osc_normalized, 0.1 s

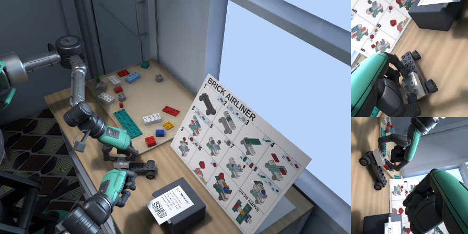R 535 -114 963, 61 35 -71, -14 93 34, 0, tips 21 44 80, 17 48 125, 6 44 75, -10 40 66, -22 39 60. L 485 44 887, -1 0 -100, -100 4 1, 20, tips 17 -23 107, 17 -71 108, 6 -45 63, -10 -43 56, -22 -41 51. Base. Camera 622 -628 1717, 4 72 -69, 100 -6 0

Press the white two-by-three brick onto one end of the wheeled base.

[0.000, 0.000, 0.000, 0.000, 0.000, 0.000, 1.00, 0.000, 0.000, 0.000, 0.000, 0.000, 0.000, 0.000, 0.000, 0.000, 0.000, 0.000, 0.000, 0.000, 0.000, 0.000, 0.005, -0.005, -0.001, 0.000, -0.007, 0.007, 0.91, 0.000, 0.000, 0.000, 0.000, 0.000, 0.000, 0.000, 0.000, 0.000, 0.000, 0.000, 0.000, 0.000, 0.000, 0.000, 0.000, 0.000, 0.000]
